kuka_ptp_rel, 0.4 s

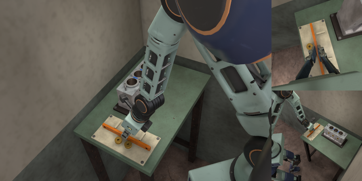R joints -31 35 8 133 8 -14 -15, 384 293 846, 32 29 -90, 68 -73 0, 9. Torso joints 385. Base. Camera -188 311 1643, 70 -9 -71, -23 -97 -10

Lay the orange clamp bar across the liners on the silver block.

PTP_REL {A1 13.05, A2 -0.71, A3 9.55, A4 -0.52, A5 -6.65, A6 3.96, A7 1.93}
GRIP(0.4)
